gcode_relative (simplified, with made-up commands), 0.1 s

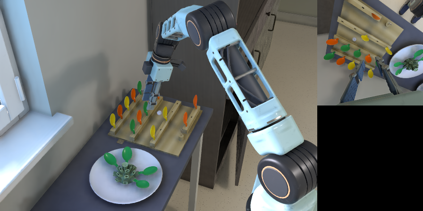R 535 -378 143, 23 7 -97, -68 73 -10, 40. Base. Camera 81 586 968, 31 -72 -62, -92 -39 0

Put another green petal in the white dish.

G91 G1 X-0.5 Y-9.9 Z0.1 A0.6 B-1.1 C-3.7 S40.2
